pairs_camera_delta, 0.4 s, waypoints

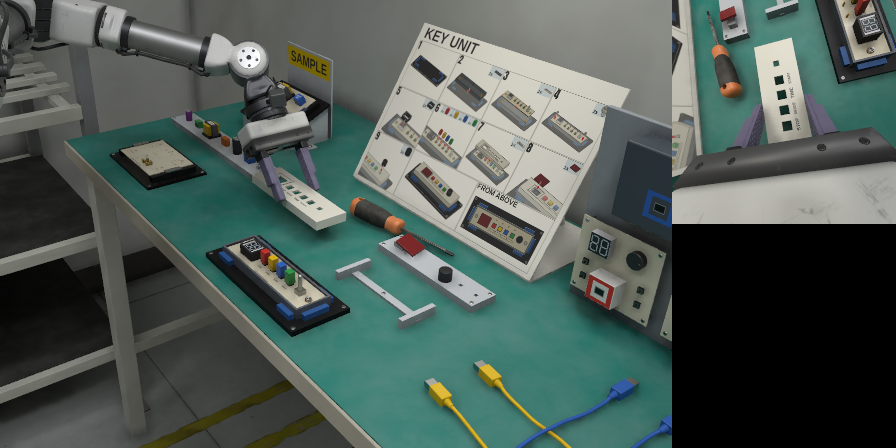R -65 -56 1222, 35 93 -8, -82 27 -51, 55. Base. Camera 602, 2 -87 -49

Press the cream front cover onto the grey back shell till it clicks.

position x=-15 y=+43 z=-137 rotation rx=-0.3 ry=-0.4 rz=-0.5 grip=-10
